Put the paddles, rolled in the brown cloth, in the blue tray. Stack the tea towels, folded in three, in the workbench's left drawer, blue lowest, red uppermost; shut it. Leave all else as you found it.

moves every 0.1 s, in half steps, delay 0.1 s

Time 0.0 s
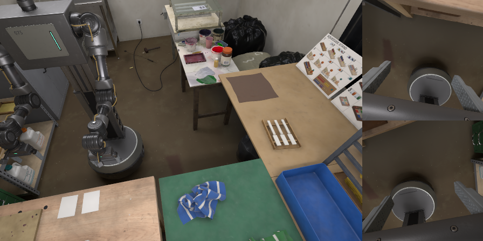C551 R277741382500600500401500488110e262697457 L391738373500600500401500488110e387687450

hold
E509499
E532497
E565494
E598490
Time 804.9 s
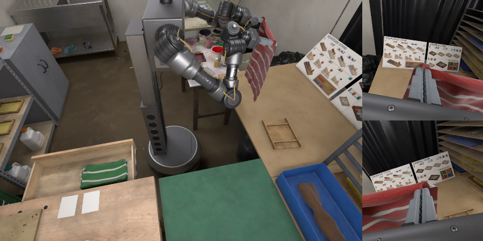C551 R606625472596527498498500400002e551669426 L607622526596527498498500400002e565650590

B458500492
B451500491
B445500492
B440501493
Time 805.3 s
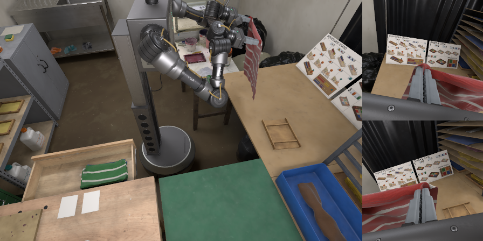C551 R587624473596527498498500400002e534669427 L588621527596527498498500400002e547650590

B436501492
B434501494
B431501495
B429502496
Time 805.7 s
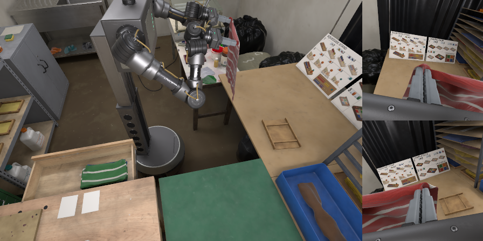C551 R555624472596527498498500400002e498669427 L557621526596527497497500400002e512650590

B430502497
B432502499
B433501500
B437501501
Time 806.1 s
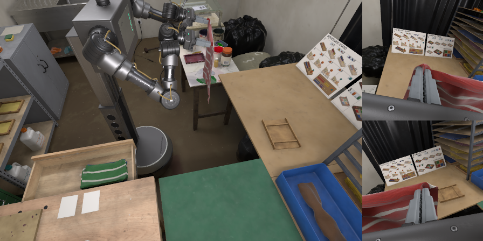C551 R524624472596527497497500400002e468669427 L526621526596527497496500400002e483650590

B441501501
B446501501
B452501501
B459501502
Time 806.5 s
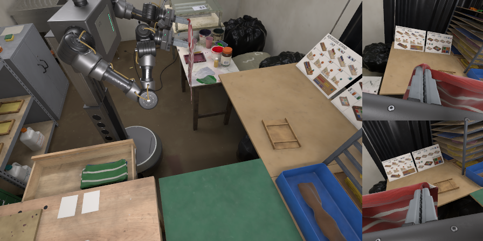C551 R499624473596527497497500400002e444669428 L501621527596527496496500400002e459650591

B466501502
B474501502
B482501502
B492501502
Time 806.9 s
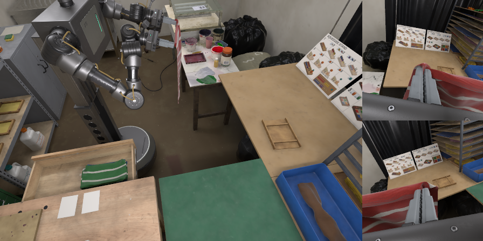C551 R485624473596526497497500400002e432669428 L487621527596527496496500400002e447650591

B498501499
B500501492
B500501484
B500501475
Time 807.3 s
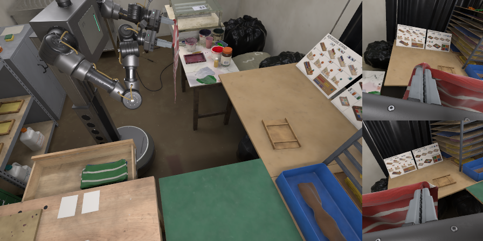C551 R485624473596527496496500400002e431669428 L487621527596527496496500400002e447650591

L494498496 B501501468
R496498494 B500501462
B500501455
L502500498 B500501449
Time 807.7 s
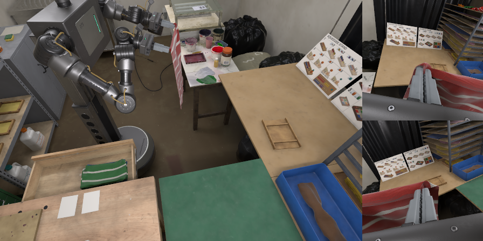C551 R481624460596527488487500401002e423669420 L488621514596527487487500401002e454650582

B501501443
B500501438
R497500497 B500501433
L497498497 B500501429
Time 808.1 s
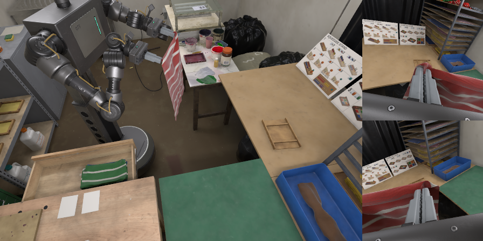C551 R472624438592527472471500404002e408669409 L488621490592527472471500404002e466650562

B501501424
B501501421
B500501420
B500501418
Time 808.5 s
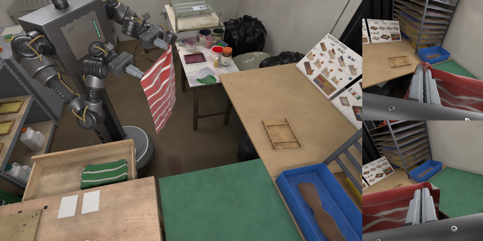C551 R453624411583527452450500413002e384669397 L480621458583527452450500413002e475650533

B501501416
B501501416
B500500511
R501500501 L501500501
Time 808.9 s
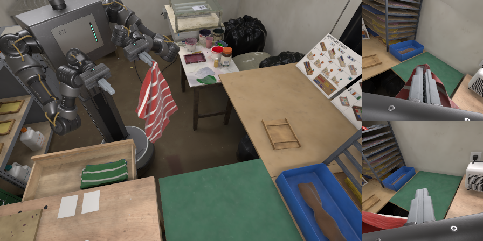C551 R423624386567527431429500430000e356670391 L462621423568527431429500430002e477650501

hold
hold
L505500506
R485502481
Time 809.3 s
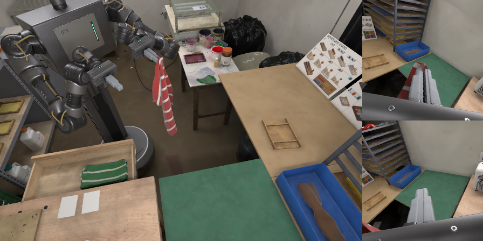C551 R438624398574527439437499423000e366669392 L473621439574527439436499423002e478650512

R478502477
L487498487
hold
hold
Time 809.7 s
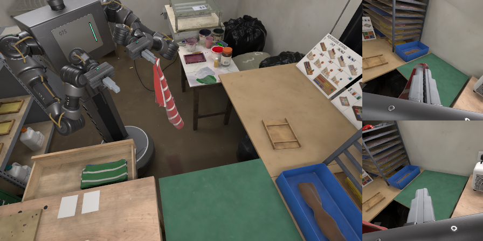C551 R433625393574527438436501423000e365669392 L468621434574527439436501423002e478650511

hold
R497500497
hold
hold
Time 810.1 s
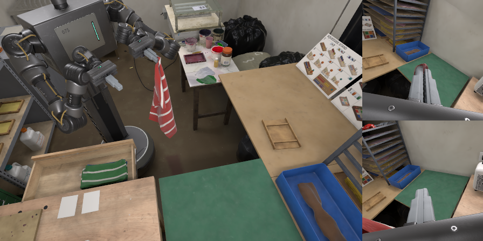C551 R436624395574527438436500423000e365669392 L471621437574527438436500423002e478650511

hold
hold
L504500505
hold
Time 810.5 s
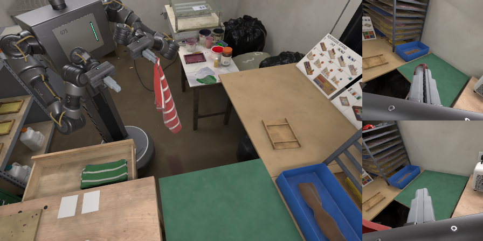C551 R435624395574527438436500423000e365670392 L470621436574527438436500423002e478650511

hold
hold
hold
L501500502
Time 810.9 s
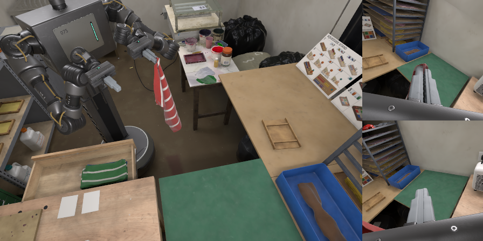C551 R434624394574527438436500423000e365669392 L469621435574527438436500423002e478650511

L503500503
hold
hold
hold
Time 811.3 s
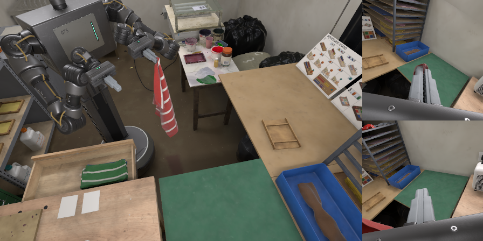C551 R435624395574527438436500423000e365669392 L470621436574527438436500423002e478650511

hold
hold
hold
hold
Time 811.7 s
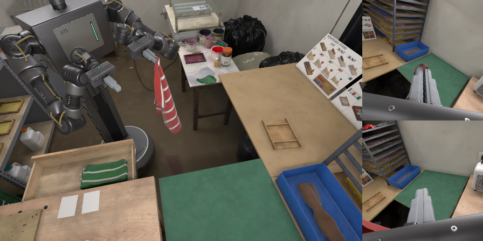C551 R435624394574527438436500423000e365669392 L470621436574527438436500423002e478650511

hold
hold
hold
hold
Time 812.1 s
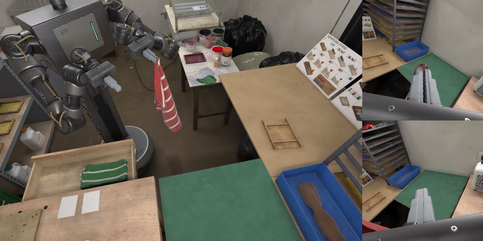C551 R435624394574527438436500423000e365669392 L470621436574527438436500423002e478650511

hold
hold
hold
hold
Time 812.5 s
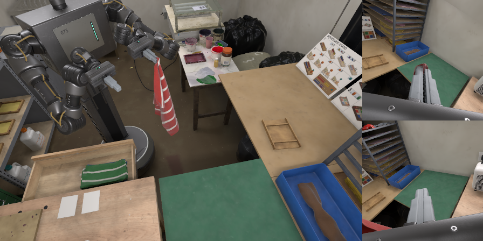C551 R435624394574527438436500423000e365669392 L470621436574527438436500423002e478650511

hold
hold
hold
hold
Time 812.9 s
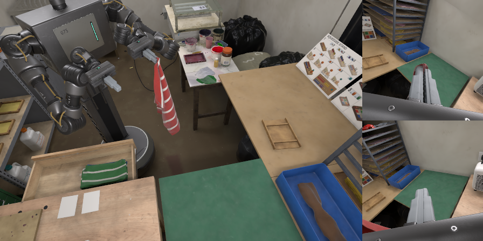C551 R435624394574527438436500423000e365669392 L470621436574527438436500423002e478650511

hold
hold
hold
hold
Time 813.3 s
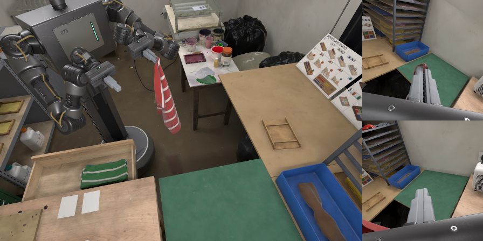C551 R435624394574527438436500423000e365669392 L470621436574527438436500423002e478650511

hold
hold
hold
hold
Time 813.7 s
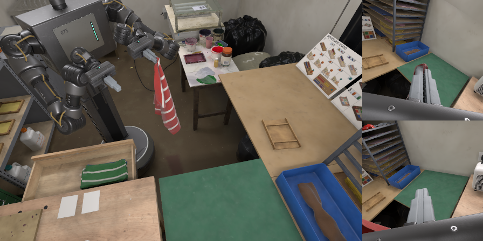C551 R435624394574527438436500423000e365669392 L470621436574527438436500423002e478650511

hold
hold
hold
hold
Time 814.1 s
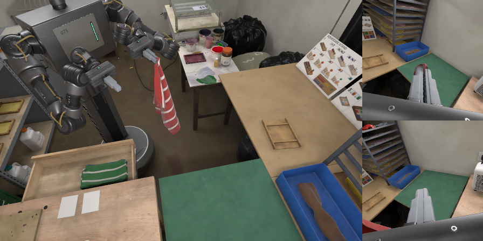C551 R435624394574527438436500423000e365669392 L470621436574527438436500423002e478650511

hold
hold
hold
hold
